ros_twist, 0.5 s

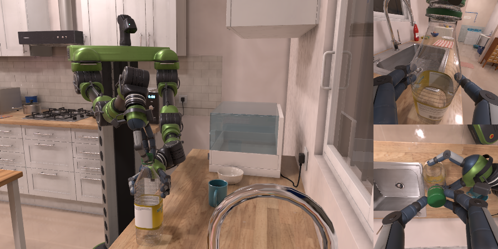R 843 -231 278, 14 18 -97, -79 62 1, 28, tips 0 -23 144, 12 24 147, -12 21 146. L 841 -231 162, 83 -49 -25, -51 -86 0, 73, tips 0 45 145, 12 -45 146, -12 -46 146. Camera 1657 -572 558, -84 49 -21, 51 86 0

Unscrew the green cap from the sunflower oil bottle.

right_twist: {linear: {x: 0.003, y: -0.001, z: 0.009}, angular: {x: 0.01, y: -0.01, z: 0.59}}
right_gripper: {position: 0.013}
right_thumb: {thumb_x: 0.000, thumb_y: 0.000, thumb_z: 0.000}
right_index: {index_x: 0.000, index_y: -0.002, index_z: -0.002}
right_middle: {middle_x: 0.000, middle_y: -0.002, middle_z: -0.002}
left_twist: {linear: {x: 0.001, y: -0.001, z: -0.001}, angular: {x: 0.00, y: 0.00, z: 0.00}}
left_gripper: {position: 0.059}
left_thumb: {thumb_x: 0.000, thumb_y: 0.000, thumb_z: 0.000}
left_index: {index_x: 0.000, index_y: 0.000, index_z: 0.000}
left_middle: {middle_x: 0.000, middle_y: 0.000, middle_z: 0.000}
